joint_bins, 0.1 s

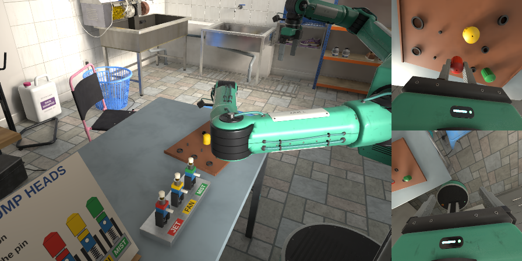R joints 113 39 -90 101 -70 100 -116, 549 -172 317, 0 0 -100, 0 -100 0, 110. L joints 83 51 -90 106 84 -86 71, 568 257 54, 0 0 -100, 28 -96 0, 30. Torso joints 548. Camera 30 1045 642, 56 -66 -50, -75 -66 3

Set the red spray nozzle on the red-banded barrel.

128 128 128 128 128 128 128 255 133 137 127 131 132 126 122 61 128
